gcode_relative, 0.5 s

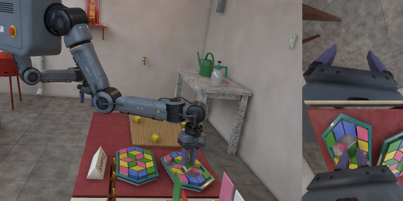R 185 -763 832, 1 1 -100, -78 62 0, 26. L 497 139 763, 0 0 -100, 0 100 0, 94. Base. Camera -658 -1090 1340, 81 51 -30, 56 -82 11

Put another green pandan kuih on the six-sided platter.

T1 G91 G1 X-1.0 Y1.3 Z-2.1 A-0.5 B0.0 C-0.5 S23.7
